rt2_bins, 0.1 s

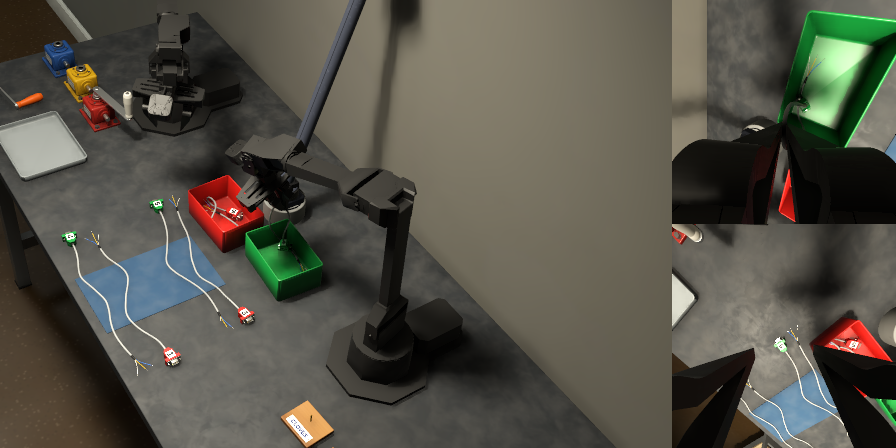R 201 -184 207, 3 -6 -100, -79 61 -6, 53. L 84 114 155, -37 -3 -93, 91 16 -37, 3. Camera 874 1291 1495, -45 -56 -70, -83 55 9

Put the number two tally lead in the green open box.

0 128 128 128 128 128 128 51 133 139 121 131 117 135 255
